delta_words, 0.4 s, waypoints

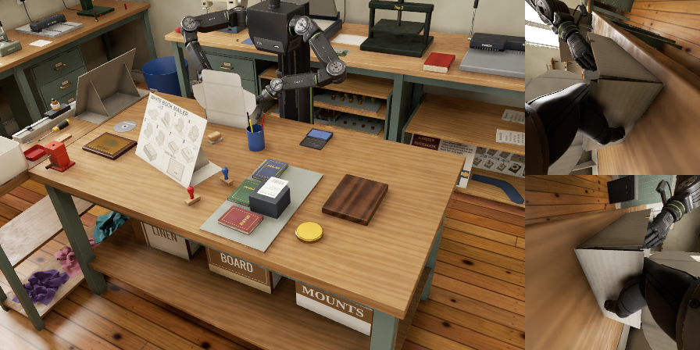R -333 1130 2172, -33 76 -57, 89 4 -46, 5, tips 7 25 103, 17 43 104, 4 43 104, -11 48 101, -23 44 91. L -131 1122 2075, -27 80 -53, 92 6 -38, 22, tips 12 -19 104, 18 -54 105, 3 -52 105, -11 -50 103, -23 -50 91. Base. Camera 1155, -4 58 81, 100 7 0

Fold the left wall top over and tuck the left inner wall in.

R left 1 down 4 near 1 tipnear 1 close 5t499512497i500496498m500497499r500499499l500500500 L right 8 down 8 near 4 tipnear 3 tipleft 1 close 21t499490498i499509498m501509498r501505498l500502500 B500500500
